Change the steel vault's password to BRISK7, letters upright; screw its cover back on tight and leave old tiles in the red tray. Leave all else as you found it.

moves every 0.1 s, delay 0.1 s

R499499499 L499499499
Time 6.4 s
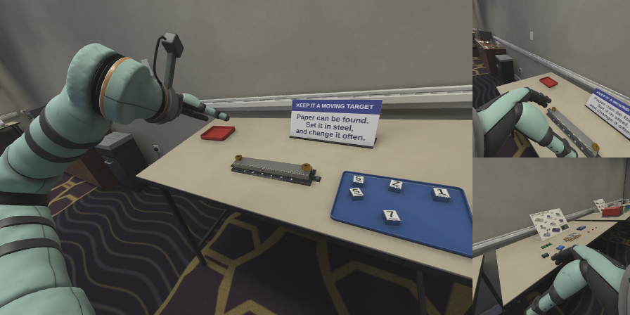C531 R632564211501556583600498500080t513490603i518589604m503590605e580583120 L481532349570561536554488417080t513510603i518411604m503411605e397535309 E546519

B500502500
B501508501
B502515501
B503522501
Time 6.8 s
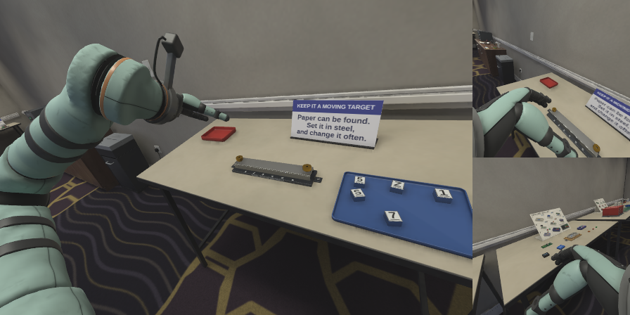C531 R632565211501556583600499500080t513490603i518589604m503590605e579584121 L481531349570562537554489416080t513510603i518411604m503411605e396535310 E546519

B504530502
B505537503
R498497501 B506543503
B506549503
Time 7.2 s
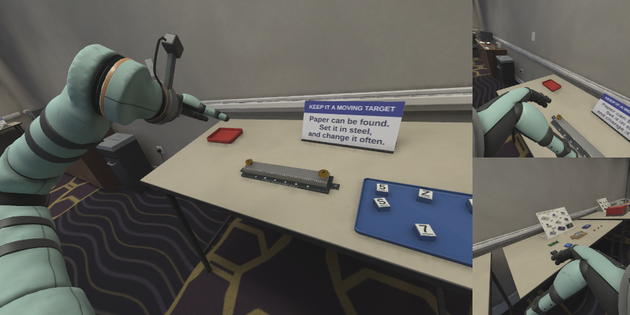C531 R632565211501556583600499500080t513490603i518589604m503590605e580583121 L481532349570562537554488417080t513510603i518411604m503411605e396535310 E546519

B506554504
B507558505
B508562505
B508565504
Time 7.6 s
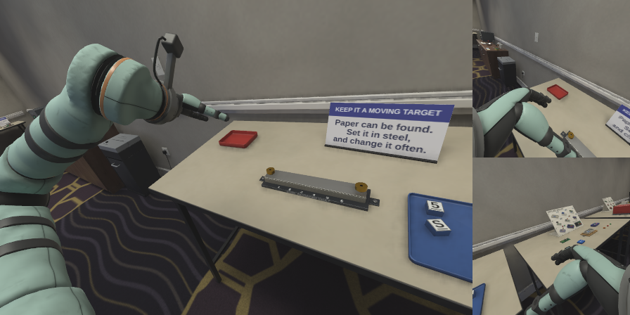C531 R632564211501556583600498500080t513490603i518589604m503590605e580583121 L481532349570561537554488417080t513510603i518411604m503411605e397535310 E546519

B509568504
B509569505
B509569505
B509569505
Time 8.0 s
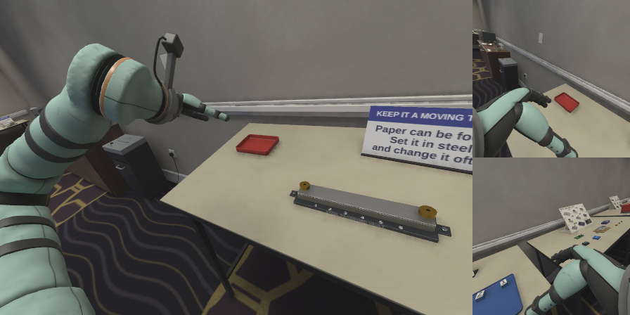C531 R632564211501556583600498500080t513490603i518589604m503590605e580583120 L481532349570562536554488417080t513510603i518411604m503411605e397535309 E546519

B508569505
B508567505
B508564505
B508560504
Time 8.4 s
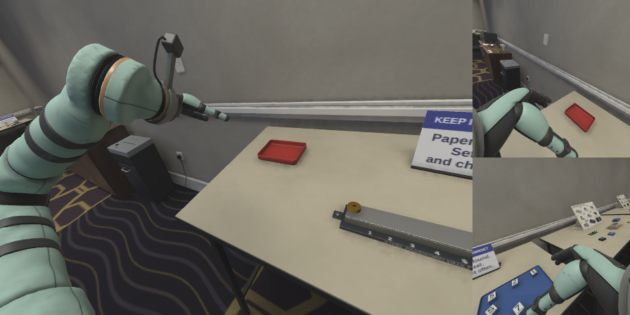C531 R633564211501556583600498500080t513490603i518589604m503590605e581583120 L481532349570561536554488417080t513510603i518411604m503411605e397535309 E546519

B507556504
B506551504
B506545503
B505539503
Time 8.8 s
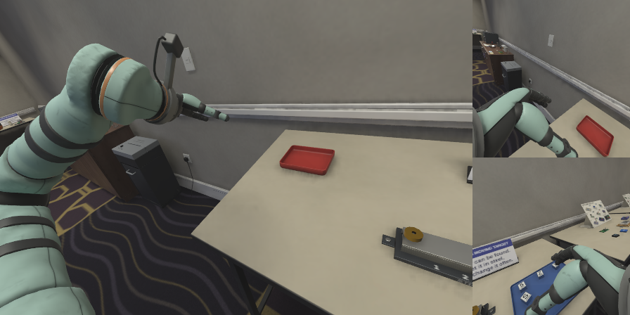C531 R633564211501556583600498500080t513490603i518589604m503590605e581583120 L481532349570561536554488417080t513510603i518411604m503411605e397535308 E546519

B504533503
B503526502
B503519501
L501497497 B502511500
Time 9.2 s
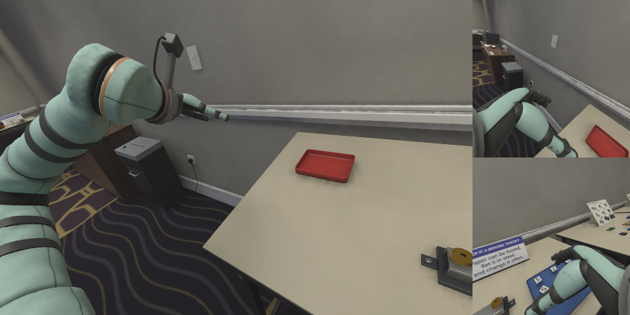C531 R633564211501556583600498500080t513490603i518589604m503590605e581583120 L481532349570561536554488417080t513510603i518411604m503411605e397535309 E546519

hold
hold
hold
hold
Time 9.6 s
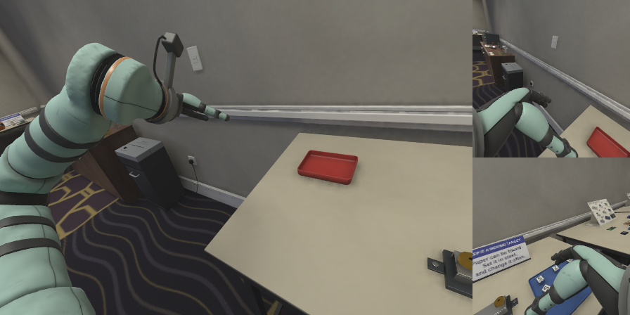C531 R632564211501556583600499500080t513490603i518589604m503590605e580583121 L481532349570561537554488417080t513510603i518411604m503411605e397535310 E546519

hold
hold
hold
hold
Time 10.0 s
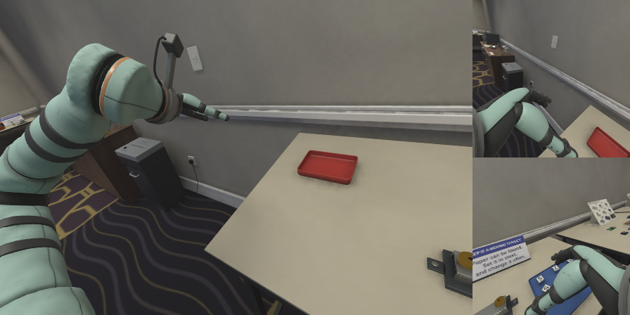C531 R633564211501556583600498500080t513490603i518589604m503590605e580583120 L481532349570562536554488417080t513510603i518411604m503411605e397535309 E546519

E497500
E481503
E453506
E420511
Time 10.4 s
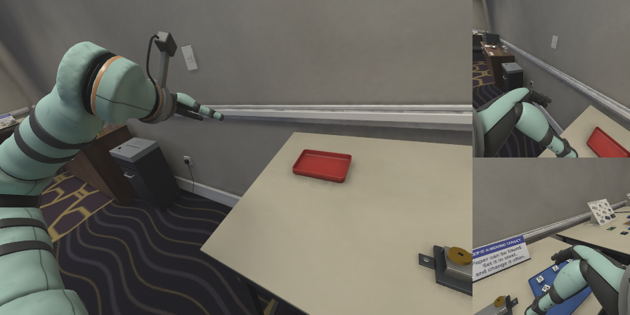C533 R633563226491556582599498512080t513490603i518589604m503590605e592582130 L467531346565561544563488423080t513510603i518411604m503411605e388534297 E540520

E390515
E369518
E361519
E366518
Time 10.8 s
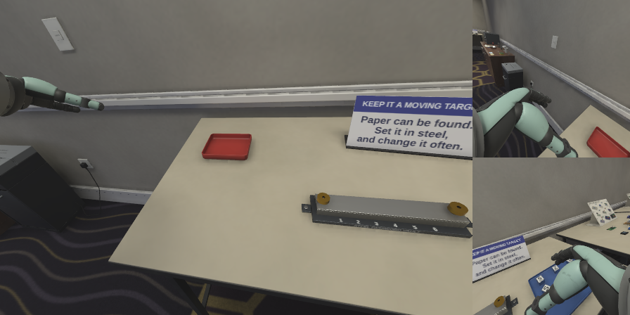C541 R619560287455556570583498555080t513490603i518589604m503590605e625579182 L417528318538561569591488460080t513510603i518411604m503411605e368531239 E512524

E385515
E415511
E450507
hold
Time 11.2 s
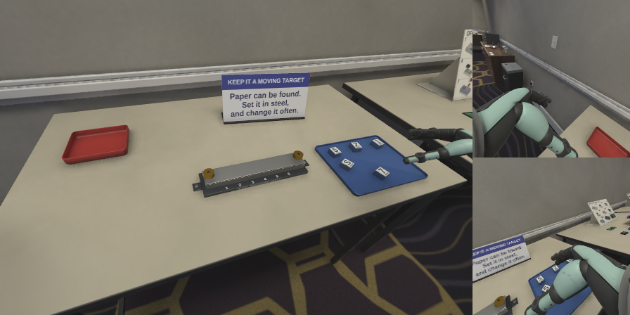C544 R585559329431556546555498584080t513490603i518589604m503590605e632578235 L387526279508561578599488499080t513510603i518411604m503411605e373530186 E488527

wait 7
Li501500500m501500500
Li502500500
Lm502500500
hold
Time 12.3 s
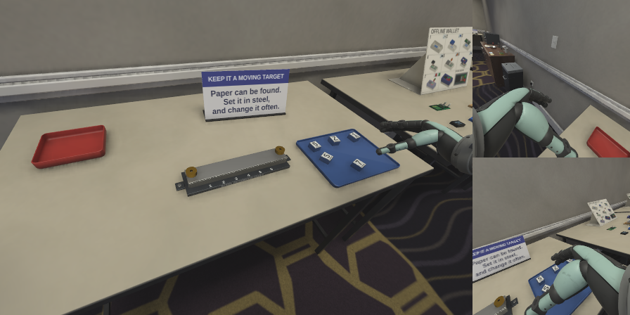C545 R582559331430556544553498585080t513490603i519589604m504590605e632578239 L385526275506561579599488502080t513510603i520411604m506411605e374530183 E486527

hold
hold
hold
hold
hold
Ri501500500m501500500
Ri502500500
Rm502500500
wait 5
L501500499500501499500
L502503500500502497500
L503506501500503494500
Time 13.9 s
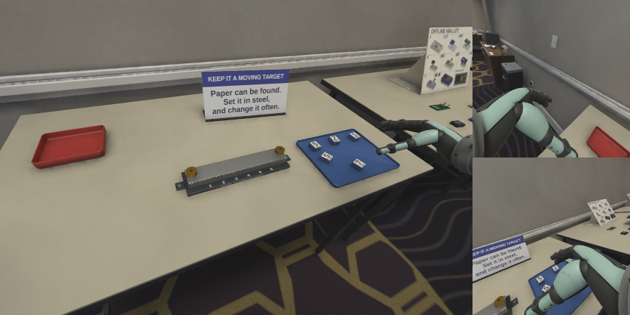C545 R582559331430556544553498585080t513490603i520589604m505590605e632578239 L386527276507562578599487501080t513510603i520411604m506411605e374530182 E486527

L506509502500505491500
L509512503500506487500
L513515504500508483500e497513499
L517515506502510479500e496518500
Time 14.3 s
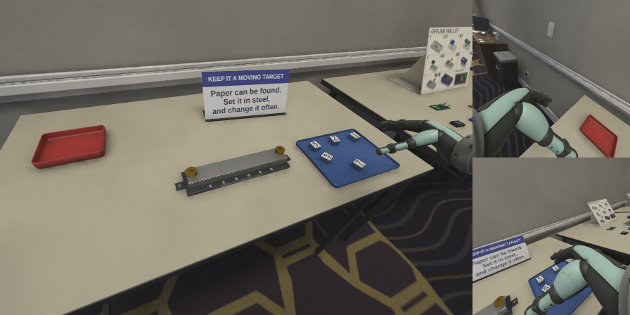C544 R582559331430556544553498585080t513490603i520589604m505590605e632578239 L390532277523559577595471493080t513510603i520411604m506411605e374534181 E486527

L521515507503511474500
L526512507504511469500
L531507508505512463500e497521502
L534500509506512458500e496526507
